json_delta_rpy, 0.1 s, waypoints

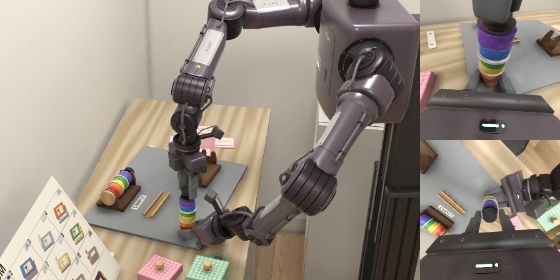R 480 87 153, 0 0 -100, -49 87 0, 41. L 479 89 26, 64 -58 -50, -67 -74 0, 42. Base. Camera 518 1576 1171, -5 -86 -50, -100 6 1

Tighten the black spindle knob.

{"right": {"position": {"x": -0.2, "y": -0.6, "z": 0.3}, "rotation": {"roll": 0.1, "pitch": -0.2, "yaw": 14.5}}, "left": {"position": {"x": -0.4, "y": -0.1, "z": 0.2}, "rotation": {"roll": 0.1, "pitch": -0.2, "yaw": 0.5}, "grip": 0.30}, "base": {"forward": -0.2, "left": 0.1, "turn_left": 0.0}}
